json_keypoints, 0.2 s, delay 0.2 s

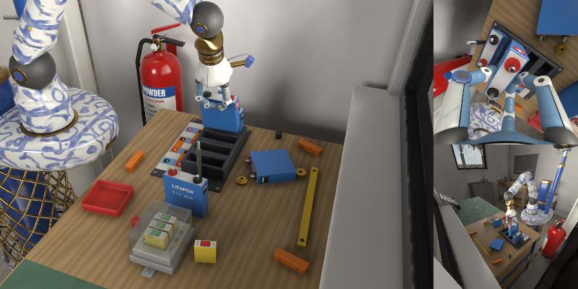R 537 112 168, 1 28 -96, 0 -96 -28, 21, tips 0 -26 146, 5 14 140, -5 14 141. Base. Camera 823 -711 692, -26 75 -61, 94 33 0
{"arm": {"points": [535.9, 79.0, 283.2, 536.7, 132.0, 173.6, 536.6, 92.2, 162.2], "thumb": [0.0, -25.7, 146.0], "index": [5.1, 14.2, 140.4], "middle": [-5.5, 14.2, 140.9]}, "base": [0.0, 0.0, 0.000]}

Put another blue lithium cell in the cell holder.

{"arm": {"points": [537.5, 101.2, 288.5, 535.8, 132.3, 171.9, 535.4, 106.6, 168.0], "thumb": [0.0, 6.3, 128.6], "index": [-11.4, -6.7, 124.1], "middle": [12.5, -6.9, 123.0]}, "base": [-0.1, 0.0, 0.000]}
